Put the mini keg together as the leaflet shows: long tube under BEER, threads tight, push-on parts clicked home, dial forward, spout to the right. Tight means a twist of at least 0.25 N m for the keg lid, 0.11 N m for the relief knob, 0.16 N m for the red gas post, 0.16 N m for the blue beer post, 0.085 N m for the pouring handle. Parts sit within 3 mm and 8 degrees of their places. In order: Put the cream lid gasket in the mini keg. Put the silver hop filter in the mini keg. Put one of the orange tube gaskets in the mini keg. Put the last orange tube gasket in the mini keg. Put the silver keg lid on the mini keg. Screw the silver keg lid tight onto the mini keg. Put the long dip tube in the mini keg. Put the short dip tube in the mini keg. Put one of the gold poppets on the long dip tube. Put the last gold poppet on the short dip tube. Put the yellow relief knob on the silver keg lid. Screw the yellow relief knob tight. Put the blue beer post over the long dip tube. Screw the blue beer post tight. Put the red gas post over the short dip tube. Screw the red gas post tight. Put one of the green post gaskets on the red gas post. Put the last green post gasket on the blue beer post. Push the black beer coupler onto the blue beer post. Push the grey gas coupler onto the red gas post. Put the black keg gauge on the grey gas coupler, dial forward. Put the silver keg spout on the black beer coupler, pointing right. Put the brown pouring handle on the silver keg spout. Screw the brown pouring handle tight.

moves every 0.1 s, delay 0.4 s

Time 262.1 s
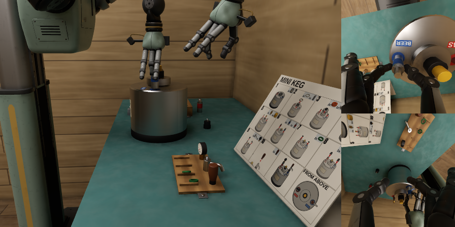C516 R537512453482595525419500442039t500471645i523602629m500527647r477600631e482428401 L488534495500600499543501590022t500521645i523410640m500481646r477411640e487429562

L498499502500550500500r500505503e493489495
L498499502500549500500r500505503
L498499502500550499500
L498499502500550499500
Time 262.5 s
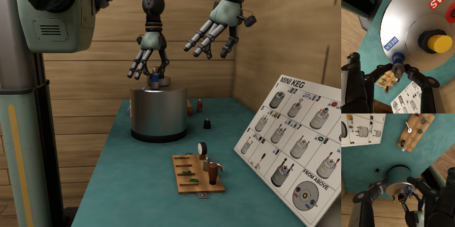C516 R537512453482595525419500442039t500471645i523602629m500527647r477600631e482428401 L488534495500600500593500536022t500521645i523413641m500482646r477416642e485425560

L498499502500550500500e493490494
L499499502500549500500
L499499502500546499500
L499499502500528499500
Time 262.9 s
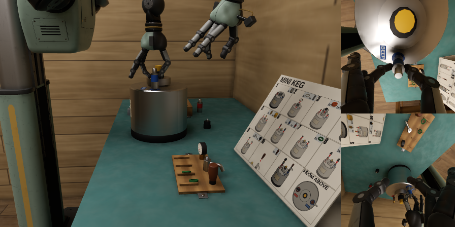C516 R537512453482595525419500442039t500471645i523602629m500527647r477600631e482428401 L488534495500600500592500462021t500521645i523413641m500482646r477421645e482420558

L499499502500510500500
hold
hold
Lt500488496m500515494r500500499
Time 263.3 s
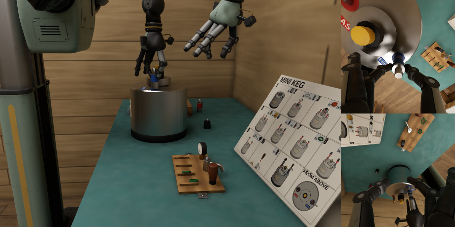C516 R537512453482595525419500442039t500471645i523602629m500527647r477600631e482428401 L488534495500600500560500420021t500521645i523413641m500482646r477421645e479416556

Lt500496499m500505499r500500499
Lt500501500m500499500r500499500
Lr500499500
Lm500499500
Lt500500499
Lt500502500m500497500
Lt500503500
Lt500503500m500497500
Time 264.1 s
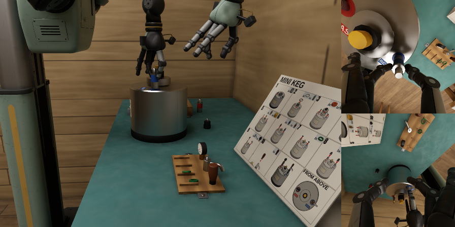C516 R537512453482595525419500442039t500471645i523602629m500527647r477600631e482428401 L488534495500600500560500420027t500524645i523413641m500480646r477421645e479416556

hold
L498499501500497500500t500501500i500494496r500491495
L498499501500479500500i500489492m500499500r500486492e503504501
L499499500500460500500i500489492m500499500r500483489
L499500500499452500500i500492493m500499500
L499500501499451500500i500496496m500499500r500491493e507510505
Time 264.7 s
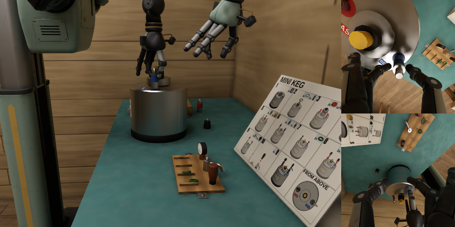C516 R537512453482595525419500442039t500471645i523602629m500527647r477600631e482428401 L488534495500600500560500420032t500527645i523413641m500477646r477420645e479416557

L499499500500451500500i500495496r500493494
L499499500500451500500
L498500500500450500500
L499499501500450500500e506511504
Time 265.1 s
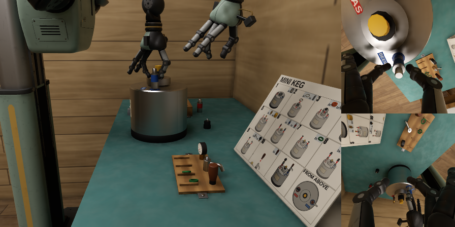C516 R537512453482595525419500442039t500471645i523602629m500527647r477600631e482428401 L488534495500600499597500476033t500527645i523402633m500476646r477403634e482420559

L499499501499451500500
L499499501499450500500e505510504
L499499500500450501500
L499500500500451501500
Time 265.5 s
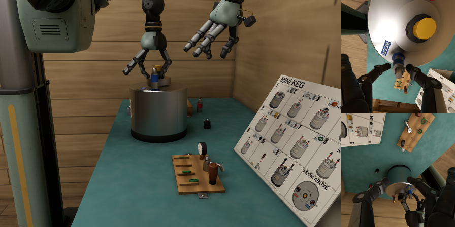C516 R537512453482595525419500442039t500471645i523602629m500527647r477600631e482428401 L488534495500600500587500550034t500527645i523398629m500476646r477398629e485425561

L499500501500451500500e505511503
L500499501500451500500
L499499501500451500500
L499500501500451500500t500498500m500501500e505510503
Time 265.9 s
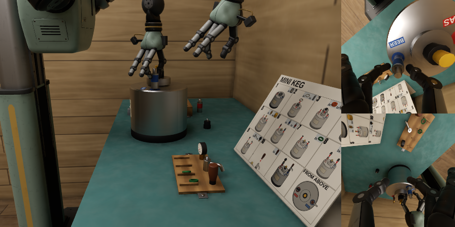C516 R537512453482595525419500442039t500471645i523602629m500527647r477600631e482428401 L488534495499600500537500593034t500527645i523398629m500476646r477398629e487430562

L499499501499451500500t500494500m500505500
L499499501499454500500
L499500501500472500500t500495500m500505500
L499500501500491500500t500499500m500505500
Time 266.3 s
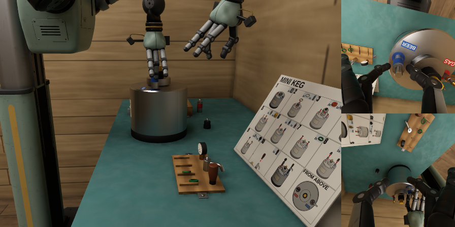C516 R537512453482595525419500442039t500471645i523602629m500527647r477600631e482428401 L488534495500600500455500589033t500527645i523398629m500476646r477398629e489434563

Lt500499500m500501500
L499499501500504500500t500490496i500502501m500514495r500502502
L499499501500523500500t500480492i500505504m500526488r500506505e497493498
L498499500500543499500t500474488i500506505m500536480
